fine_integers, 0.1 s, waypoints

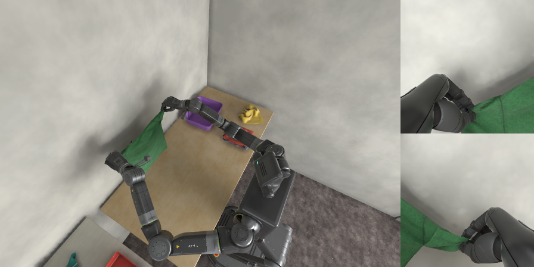R 722 -208 431, 60 13 -79, 77 17 61, 0, tips 15 43 124, 21 56 126, 3 44 124, -13 47 121, -28 49 109. L 720 207 451, 61 -11 -79, -78 13 -62, 0, tips 15 -39 125, 20 -52 126, 6 -50 127, -12 -47 121, -28 -49 109. Base. Camera 76 456 1383, 30 -52 -80, -87 -50 0
72154,-20797,43143,16500,20573,6986,0,1543,4349,12420,2094,5601,12644,300,4447,12397,-1271,4684,12147,-2798,4923,10949,71971,20711,45140,-16974,20087,-6953,0,1540,-3891,12474,2012,-5162,12577,572,-4959,12654,-1245,-4684,12142,-2760,-4903,10946,0,0,0

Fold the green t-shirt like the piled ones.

72153,-20771,43197,16533,20659,7028,61,1941,7506,10669,1900,3405,11636,539,3764,11975,-1265,4697,12113,-2790,4920,10950,71916,20718,45138,-16973,20086,-6950,0,1887,-7249,10805,1922,-3365,11718,497,-3858,12083,-1241,-4769,12159,-2752,-4964,10924,67,-59,-3
